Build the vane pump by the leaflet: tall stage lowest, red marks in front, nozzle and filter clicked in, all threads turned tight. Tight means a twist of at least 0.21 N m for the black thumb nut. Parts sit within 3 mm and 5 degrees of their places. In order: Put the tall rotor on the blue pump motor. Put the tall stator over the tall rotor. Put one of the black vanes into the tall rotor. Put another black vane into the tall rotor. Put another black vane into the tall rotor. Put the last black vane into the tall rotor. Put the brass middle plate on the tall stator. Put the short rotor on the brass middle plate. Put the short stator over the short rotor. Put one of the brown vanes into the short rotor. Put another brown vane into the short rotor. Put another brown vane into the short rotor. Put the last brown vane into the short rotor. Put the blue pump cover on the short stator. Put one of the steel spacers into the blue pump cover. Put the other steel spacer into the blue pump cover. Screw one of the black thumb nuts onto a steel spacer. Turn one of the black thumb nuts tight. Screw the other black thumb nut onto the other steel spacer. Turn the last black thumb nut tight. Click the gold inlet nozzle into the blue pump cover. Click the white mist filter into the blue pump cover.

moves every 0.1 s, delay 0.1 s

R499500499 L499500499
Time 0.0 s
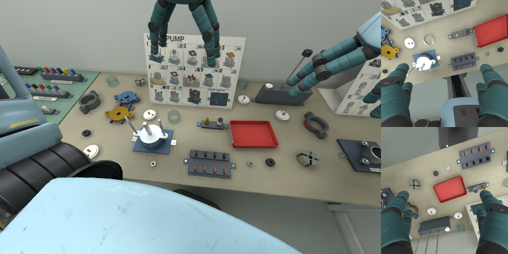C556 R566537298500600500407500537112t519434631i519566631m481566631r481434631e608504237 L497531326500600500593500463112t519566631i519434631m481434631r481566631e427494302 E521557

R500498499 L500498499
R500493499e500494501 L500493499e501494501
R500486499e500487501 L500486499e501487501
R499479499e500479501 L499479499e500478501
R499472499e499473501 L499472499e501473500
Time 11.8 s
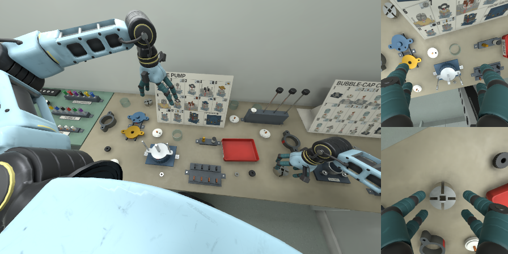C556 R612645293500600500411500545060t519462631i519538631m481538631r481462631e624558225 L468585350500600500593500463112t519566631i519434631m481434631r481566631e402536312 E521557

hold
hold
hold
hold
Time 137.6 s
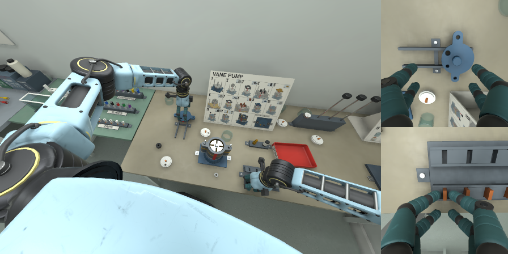C556 R571655277500600500599500483009t519488631i519513631m481513631r481487631e621562234 L491636371500600500517500598088t518552631i519448631m481447631r481552631e434552328 E521557

Rt500505500i500495500m500495500r500504500
Rt500505500i500495500m500495500r500504500
Rt500500499i500500499m500495500r500504500
Rt500499499i500500499r500504500
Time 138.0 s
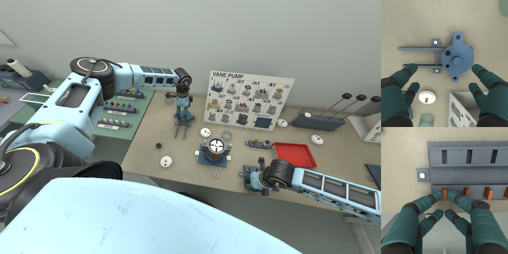C556 R571655277500600500599500483003t519491632i519511632m481507631r481491631e621562234 L491636371500600500517500598088t518552631i519448631m481447631r481552631e434552328 E521557

Rt500503499i500496499m500498500r500501500
Rt500510497i500488496m500490495r500509496
Rt500515493i500479490m500482489r500518490
Rt500518491i500474485m500477485r500523486
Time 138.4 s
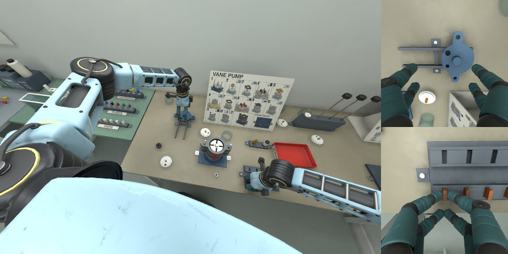C556 R571655277500600500599500483002t519492631i519510632m481506632r481492631e621562234 L491636371500600500517500598088t518552631i519448631m481447631r481552631e434552328 E521557

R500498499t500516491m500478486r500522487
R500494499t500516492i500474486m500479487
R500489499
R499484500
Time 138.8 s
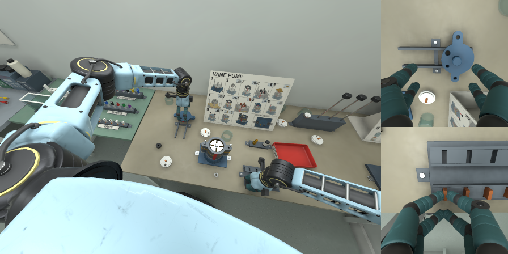C556 R571655277500600500599500483000t519494631i519510631m481504630r481494630e621561234 L491636371500600500517500598088t518552631i519448631m481447631r481552631e434552328 E521557

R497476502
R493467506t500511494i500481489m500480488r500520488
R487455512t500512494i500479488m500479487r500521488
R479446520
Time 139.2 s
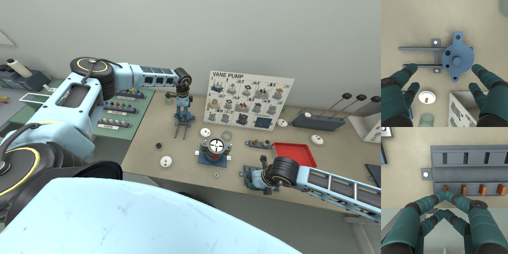C556 R570648277500600500599500483000t519497629i519506630m481504630r481494630e622559233 L491636371500600500517500598088t518552631i519448631m481447631r481552631e434552328 E521557

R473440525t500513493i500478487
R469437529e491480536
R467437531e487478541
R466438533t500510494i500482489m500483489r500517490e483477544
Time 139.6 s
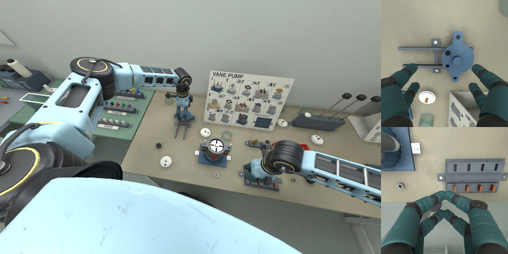C556 R564632284500600500599500483000t519496630i519506631m481504630r481494630e621555239 L491636371500600500517500598088t518552631i519448631m481447631r481552631e434552328 E521557

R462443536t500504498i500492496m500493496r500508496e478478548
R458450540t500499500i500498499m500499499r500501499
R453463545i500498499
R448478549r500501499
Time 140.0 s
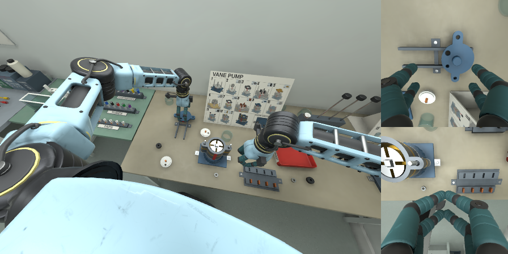C556 R553614295500600500599500483000t519495630i519507631m481505630r481493630e615548253 L491637371500600500517500598088t518552631i519448631m481447631r481552631e434552328 E521557

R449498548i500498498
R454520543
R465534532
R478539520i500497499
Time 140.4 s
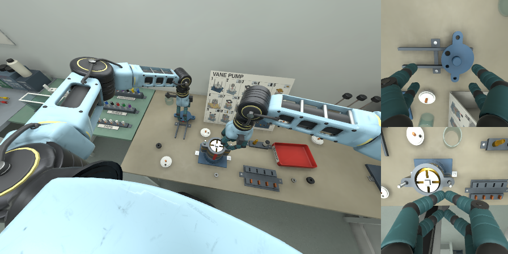C556 R539610310500600499599499483000t519494630i519508630m481505630r481492630e602547269 L491636371500600500517500598088t518552631i519448631m481447631r481552631e434552328 E521557

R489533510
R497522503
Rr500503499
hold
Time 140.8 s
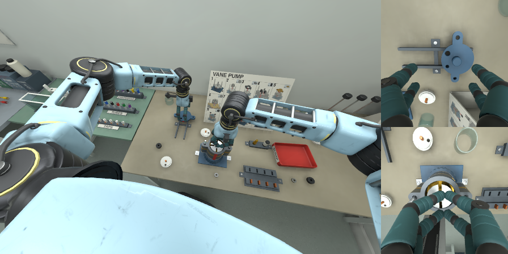C556 R533621315500600499599500483000t519494630i519508630m481505630r481492630e596552274 L491636370500600500517500598088t518552631i519448631m481447631r481552631e434552328 E521557

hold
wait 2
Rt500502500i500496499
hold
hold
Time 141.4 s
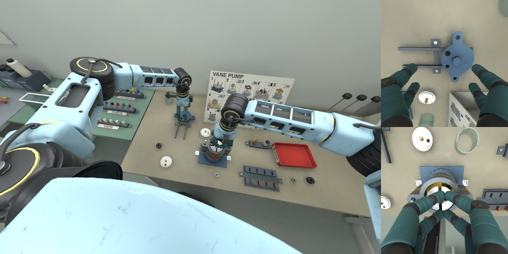C556 R533622315500600500599500483000t519494630i519508631m481505630r481492630e596553273 L491636371500600500517500598088t518552631i519448631m481447631r481552631e434552328 E521557

R501500498
hold
Rm500497499
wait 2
R501490498t500501499i500497499m500498499
R504480495t500496500i500502500m500503500r500498500
R514471485t500491500i500507500m500509500r500493500
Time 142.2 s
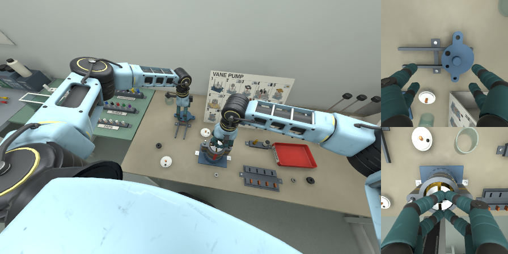C556 R533621315500600500599500483000t519494630i519508631m481505630r481492630e596553273 L491636371500600500517500598088t518552631i519448631m481447631r481552631e434552328 E521557

R526469473t500490501i500509501m500510501r500492501
R539477461i500507501
R547490452i500504500
R550507449t500499500i500501500m500502500r500499500e543498449
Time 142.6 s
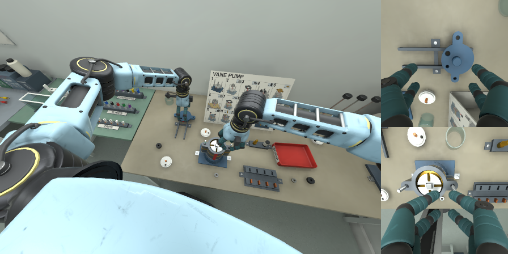C556 R541613307500600501599500483015t519484631i519515632m481514631r481485631e603549268 L491637370501600500517500598088t518552631i519448631m481447631r481552631e434552328 E521557

R549522450
R544537454
R539547458
R535554462
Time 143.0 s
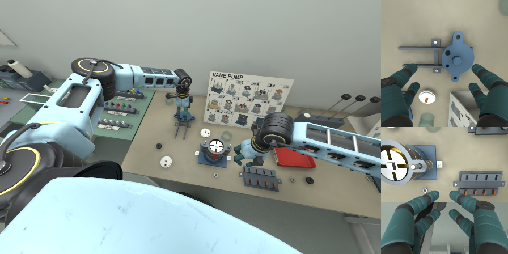C556 R555621294500600501599500483016t519484631i519516631m481516631r481484631e616550252 L491638371500600500517500598088t518552631i519448631m481447631r481552631e434553328 E521557

R533558465
R532559466
R530557468
R525548472
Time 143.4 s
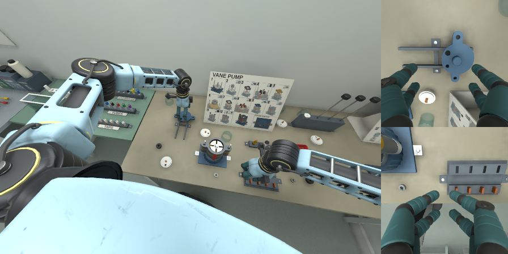C556 R565638283500600500599500483016t519484631i519516631m481516631r481484631e621556239 L491638371500600500517500598088t518552631i519448631m481447631r481552631e434553328 E521557

R519537478
R512523486
hold
hold
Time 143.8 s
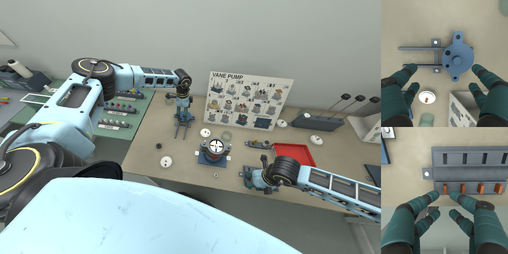C556 R571649277500600500599500483016t519484631i519516631m481516631r481484631e622560232 L491638371500600500517500598088t518552631i519448631m481447631r481552631e434553328 E521557

hold
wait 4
R498500500
hold
hold
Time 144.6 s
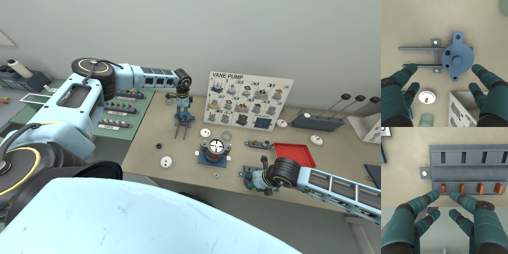C556 R571650277500600500599500483016t519484631i519516631m481516631r481484631e622560231 L491638371500600500517500598088t518552631i519448631m481447631r481552631e434553328 E521557

hold
hold
R499506499
R499512499500499500500
R500517499
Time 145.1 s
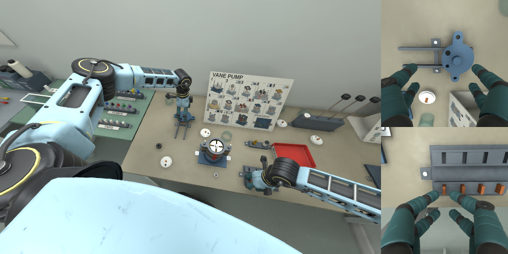C556 R571651277500600500599500483016t519484631i519516631m481516631r481484631e622560232 L491638371500600500517500598088t518552631i519448631m481447631r481552631e434553328 E521557

R500517499e497506509
R500513499
hold
hold
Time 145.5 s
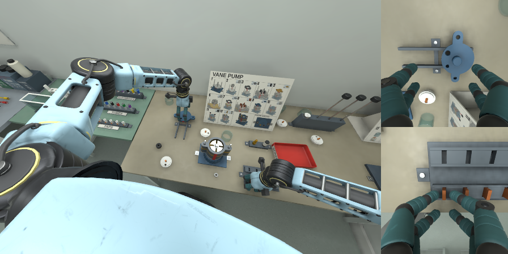C556 R571655277500600500599500484016t519484631i519516631m481516631r481484631e621561234 L491637371500600500517500598088t518552631i519448631m481447631r481552631e434552328 E521557

hold
hold
R499501499
R499502499500501500500
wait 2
R499502499500500500500
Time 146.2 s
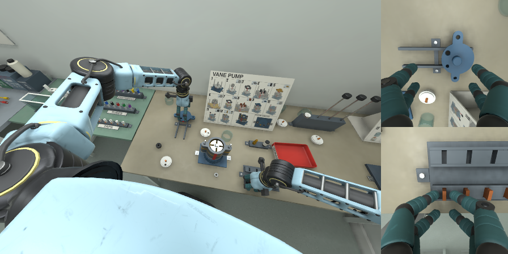C556 R571655277500600500599500483016t519484631i519516631m481516631r481484631e621561234 L491636371500600500517500598088t518552631i519448631m481447631r481552631e434552328 E521557

Rt499500500i500499500
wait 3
R499503499
R499503499499500501500
hold
hold
Rt501500500
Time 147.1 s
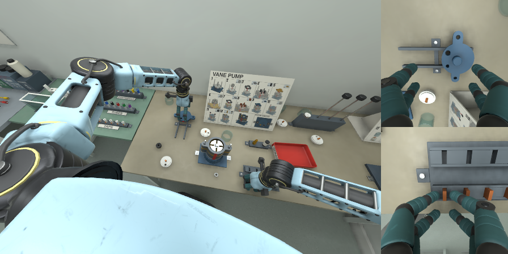C556 R571655277500600500599500483015t518485631i519516631m481516631r481484631e621561235 L491636371500600500517500598088t518552631i519448631m481447631r481552631e434552329 E521557

hold
Ri500498500
Rt500504500i500495500m500495500r500505500
hold
Rt500504500m500495500
Rt500504500i500496500m500495500r500505500
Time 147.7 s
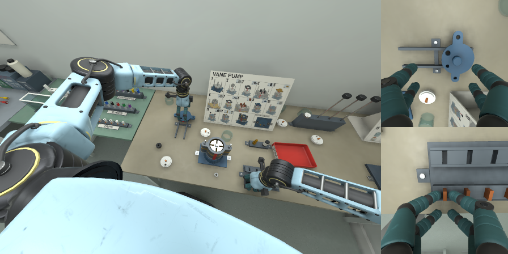C556 R571655277500600500599500483010t519488631i519513631m481512631r481488631e621561235 L491636371500600500517500598088t518552631i519448631m481447631r481552631e434552329 E521557

Rt500504500i500496500m500495500r500505500
Rt500504500i500496500m500495500r500505500
Rt500504500i500496500m500495500r500505500
Rt500502499i500496498m500496498r500504498
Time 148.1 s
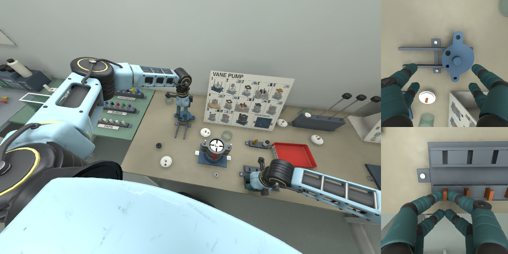C556 R571655277500600500599500483004t519491631i519511631m481507631r481493631e621561235 L491636371500600500517500598088t518552631i519448631m481447631r481552631e434552329 E521557

Rt500507496i500487494m500488493r500512493
Rt500512493i500479489m500480488r500520488
Rt500514493i500478488m500478487r500522487
R500498499i500479489r500521488
R499494499
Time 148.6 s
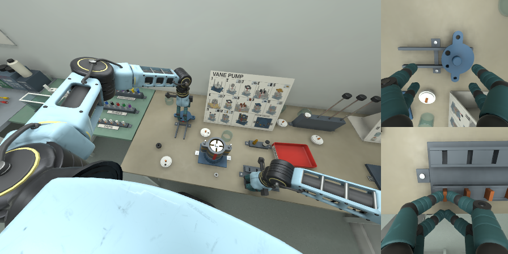C556 R571655277500600500599500483000t519493630i519509630m481505630r481495630e621561234 L491636371500600500517500598088t518552631i519448631m481447631r481552631e434552328 E521557

R499487499
R499481500
R495471503
R490461509
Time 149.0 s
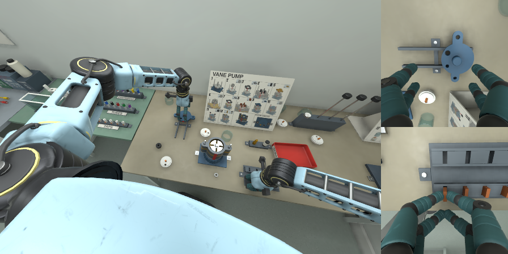C556 R571652277500600500599500483000t519493630i519509630m481505630r481495630e622560234 L491636371500600500517500598088t518552631i519448631m481447631r481552631e434552328 E521557

R483450516
R477443523
R472438527e493478532
R469437530e489477538
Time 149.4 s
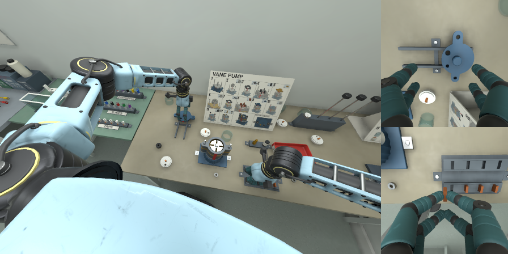C556 R566637282500600500599500483000t519493630i519509630m481505630r481495630e622557236 L491636371500600500517500598088t518552631i519448631m481447631r481552631e434552328 E521557

R466437532
R464440534
R459447538
R455456542
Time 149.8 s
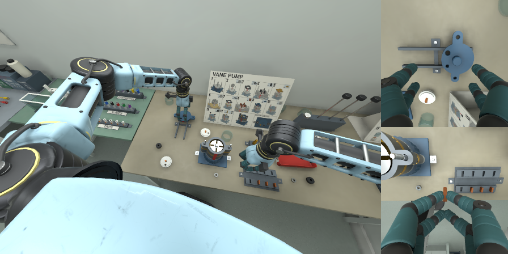C556 R556619292500600500599500483000t519493630i519509630m481505630r481495630e618550247 L491637371500600500517500598088t518552631i519448631m481447631r481552631e434552328 E521557

R450471547
R448487549
R451509546
R459528538
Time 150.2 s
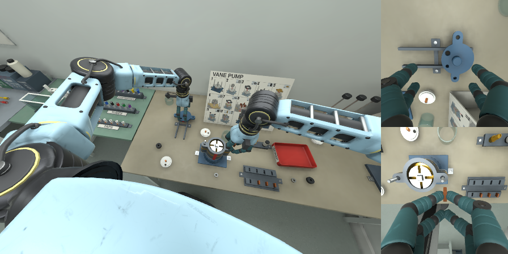C556 R542610306500600499599500483000t519493630i519509630m481505630r481495630e608546264 L491637371500600500517500598088t518552631i519448631m481447631r481552631e434552328 E521557

R471537526
R483538514
R493527506
R498516501
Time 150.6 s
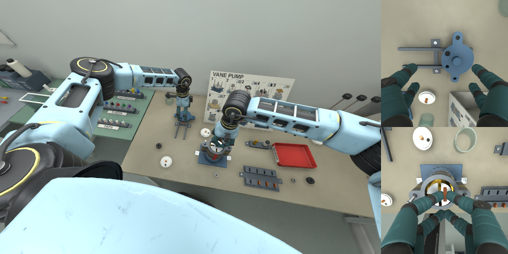C556 R533620315500600498599500483000t519493630i519509630m481505630r481495630e596551273 L491637370500600500517500598088t518552631i519448631m481447631r481552631e434552328 E521557

hold
hold
hold
hold
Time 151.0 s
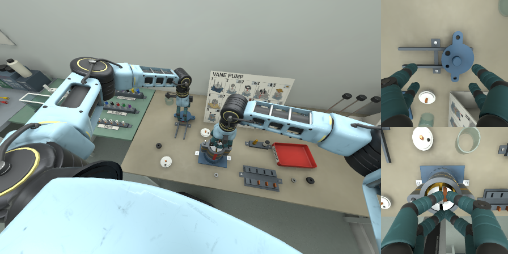C556 R532623315500600499599500483000t519493630i519509630m481505630r481495630e595553274 L491637371500600500517500598088t518552631i519448631m481447631r481552631e434552328 E521557

hold
hold
R501500498
hold
hold
R501500499
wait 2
R496501499501499500500
R493502500
R492504500501498501500
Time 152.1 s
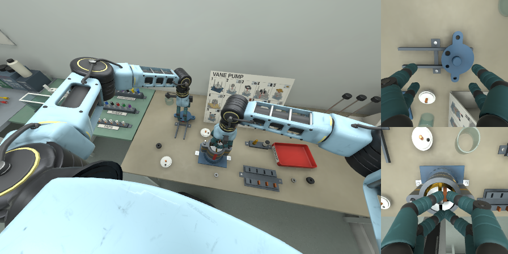C556 R533623315500600500599500483000t519493630i519509630m481505630r481495630e595553274 L491637371500600500517500598088t518552631i519448631m481447631r481552631e434552328 E521557

R495506499
R497506498
R499506498
R500505498
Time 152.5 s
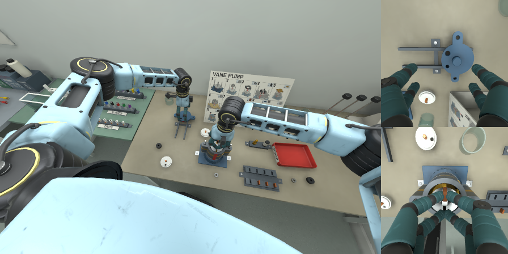C556 R531625315499600500599501485000t519493630i519509630m481505630r481495630e594554274 L491637371500600500517500598088t518552631i519448631m481447631r481552631e434552328 E521557

R500505498
hold
hold
hold
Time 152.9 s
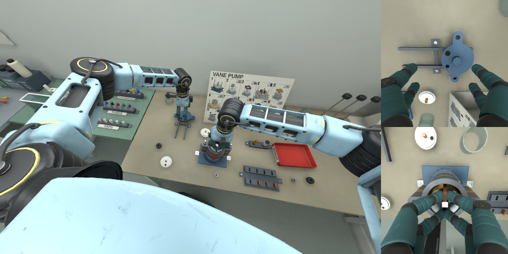C556 R530626315499600500599501485000t519493630i519509630m481505630r481495630e594555274 L491637371500600500517500598088t518552631i519448631m481447631r481552631e434552328 E521557

hold
Rt500509495i500484492m500484491r500516491
Rt500503499i500494498m500494498r500505498
Rt500499500i500501500m500501500r500499500
Rt500497500i500503500m500503500r500497500
Rt500496500i500505500m500505500r500496500
hold
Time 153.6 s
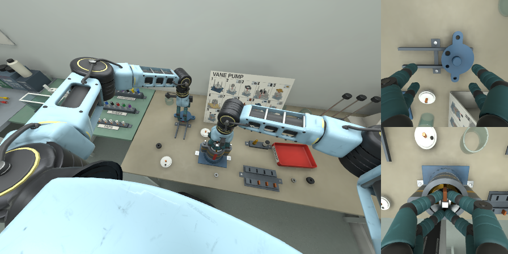C556 R530627315499600500599501485005t519490630i519512630m481508631r481492630e594555274 L491637371500600500517500598088t518552631i519448631m481447631r481552631e434552328 E521557

Ri500502500m500506500r500495500
Rt500497500m500505500r500495500
Rt500497501i500500501r500495501
Ri500501501
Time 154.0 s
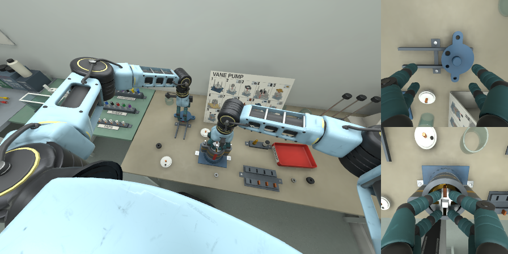C556 R530627315499600500599501485011t519487630i519514630m481513631r481488630e594555274 L491637371500600500517500598088t518552631i519448631m481447631r481552631e434552328 E521557

hold
Rm500501500
Rr500499500
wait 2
R501491498
R502481497
R509466492
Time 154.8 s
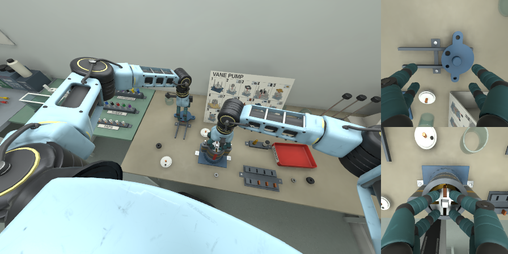C556 R530626315499600500599501485014t519485631i519515631m481515631r481485631e594555274 L491637371500600500517500598088t518552631i519448631m481447631r481552631e434552328 E521557

R517457485
R531460474500501499500
R543469464e541481465
R553485457e547486454
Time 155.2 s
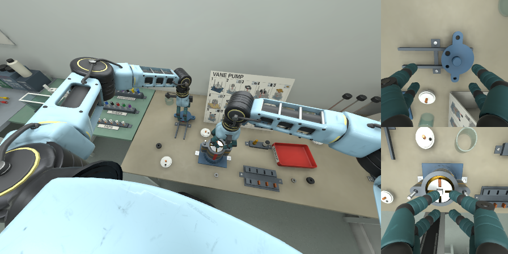C556 R534616312499600501599501485014t519485631i519515631m481515631r481485631e600550271 L491637370501600500517500598088t518552631i519448631m481447631r481552631e434552328 E521557

R557498453
R557514453
R554526455
R549538458
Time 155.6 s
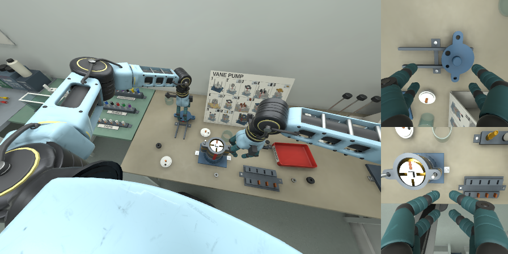C556 R550612299499600501599501484014t519485631i519515631m481515631r481485631e613546256 L491636371500600500517500598088t518552631i519448631m481447631r481552631e434552328 E521557

R545547461499501499500
R541553464
R540556466
R538558467
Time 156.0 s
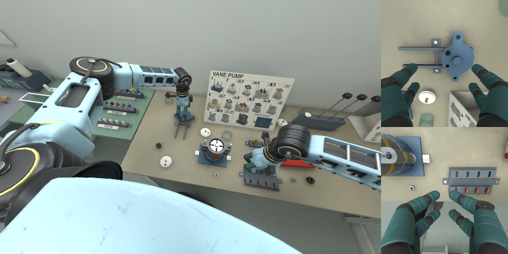C556 R565625288499600501599501483014t519485631i519515631m481515631r481485631e621551239 L491636371500600500517500598088t518552631i519448631m481447631r481552631e434552328 E521557

R537558468
R531555472e502512475
R525550478e500510486
R516540486500500499500
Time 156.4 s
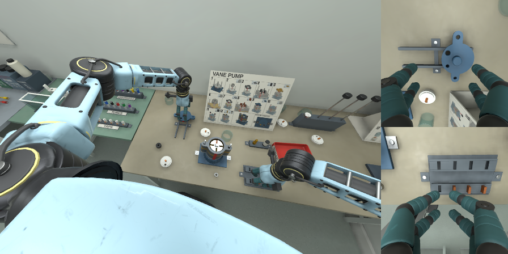C556 R576643279499600500599501483014t519485631i519515631m481515631r481485631e624556228 L491636371500600500517500598088t518552631i519448631m481447631r481552631e434552328 E521557

R508531492
R503519496
hold
hold
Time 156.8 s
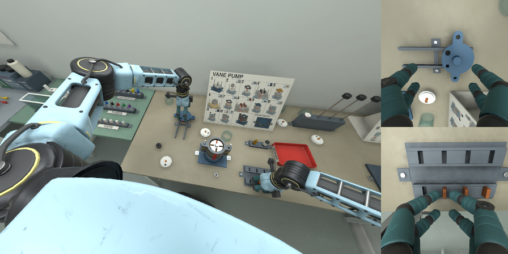C556 R580654275500600500599500483014t519485631i519515631m481515631r481485631e623559227 L491637371500600500517500598088t518552631i519448631m481447631r481552631e434552328 E521557

hold
Rt500499500
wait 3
R499500500
R498500500
hold
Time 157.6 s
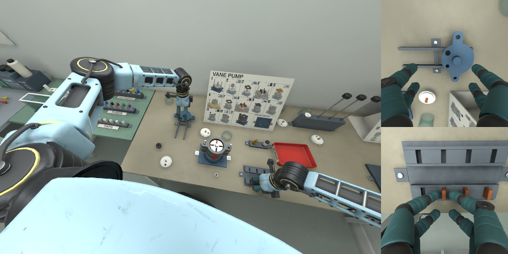C556 R580655275500600500599500483015t519484631i519515631m481515631r481485631e623559227 L491636371500600500517500598088t518552631i519448631m481447631r481552631e434552328 E521557

hold
hold
hold
Rt500504500i500495500m500496500r500505500
hold
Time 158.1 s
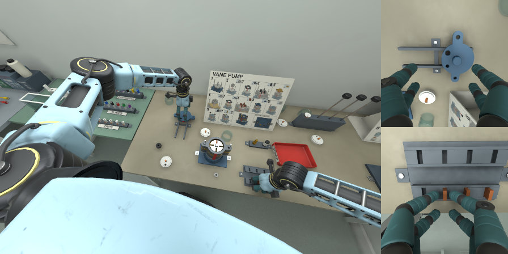C556 R580655275500600500599500483015t519484631i519515631m481515631r481485631e623559227 L491636371500600500517500598088t518552631i519448631m481447631r481552631e434552328 E521557

Rt500504500r500505500
Rt500505500i500495500m500496500r500505500
Ri500495500m500496500r500505500
Rt500505500i500495500m500496500r500505500
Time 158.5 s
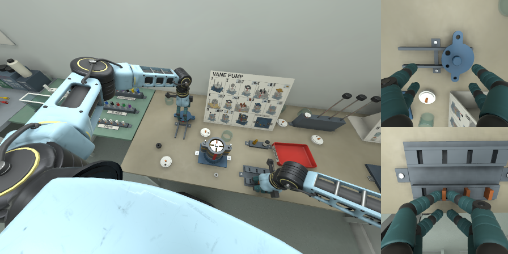C556 R580655275500600500599500483005t519490631i519510631m481511631r481490631e623559227 L491636371500600500517500598088t518552631i519448631m481447631r481552631e434552328 E521557

Rt500499500i500500499m500496500r500505500
Rm500496501
Rt500502499i500497499m500499500r500502499
Rt500508497i500488495m500491495r500510494
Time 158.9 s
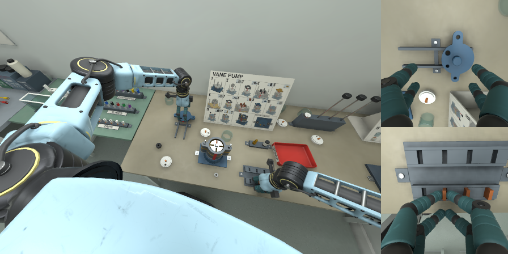C556 R580655275500600500599500483005t519490631i519511631m481508632r481494632e623559227 L491636371500600500517500598088t518552631i519448631m481447631r481552631e434552328 E521557

Rt500514494i500479491m500483490r500519489
Rt500517492i500475487m500478487r500523486
R500497499t500516492
R499494499
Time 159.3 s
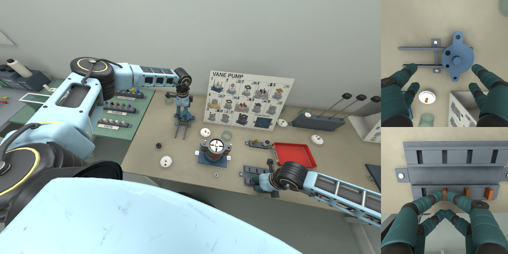C556 R580655275500600500599500483000t519492631i519508631m481506630r481496630e623559227 L491636371500600500517500598088t518552631i519448631m481447631r481552631e434552328 E521557

R500489499
R499484499
R495478502
R488471506
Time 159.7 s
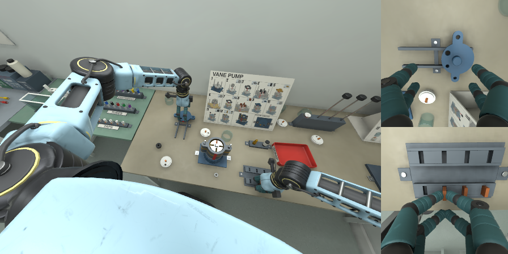C556 R580652275500600500599500483000t519492630i519508631m481506630r481496630e623558226 L491636371500600500517500598088t518552631i519448631m481447631r481552631e434552328 E521557

R477464513
R465460520
R455458526
R449458529e486492554
